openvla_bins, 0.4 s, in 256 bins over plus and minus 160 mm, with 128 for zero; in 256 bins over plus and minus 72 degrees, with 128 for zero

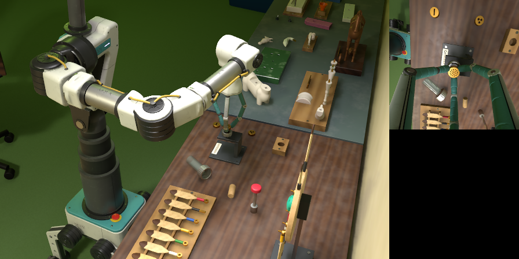R 112 -13 1600, 0 79 61, 75 41 -53, 21, tips 0 -17 198, 14 8 199, -15 9 199. Base. Camera 1088, 0 -79 -61

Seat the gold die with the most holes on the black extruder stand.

128 133 133 128 128 128 9 128 128 128 128 128 128 128 128 128 128 128 128
